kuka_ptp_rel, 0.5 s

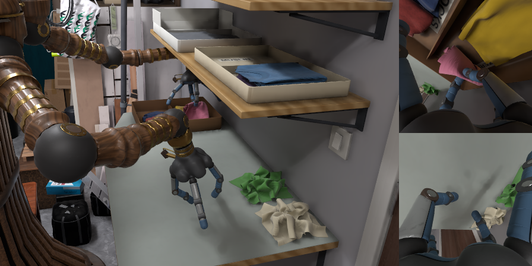R joints 69 80 -109 123 55 -67 72, 624 -299 883, 33 5 -94, 93 -18 32, 54, tips 0 -37 179, 146 0 157, 0 37 179, -146 0 158. L joints 53 63 -59 52 76 -97 -93, 773 524 897, 3 -43 -90, -6 90 -43, 0, tips 0 4 178, 140 0 161, -1 -15 178, -139 0 161. Torso joints 352. Camera 379 -1275 1552, 21 89 -41, 98 -22 3

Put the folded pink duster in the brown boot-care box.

R: GRIP(54.5)
L: PTP_REL {A1 -0.74, A2 2.73, A3 0.96, A4 -8.95, A5 -1.04, A6 0.22, A7 -7.53}
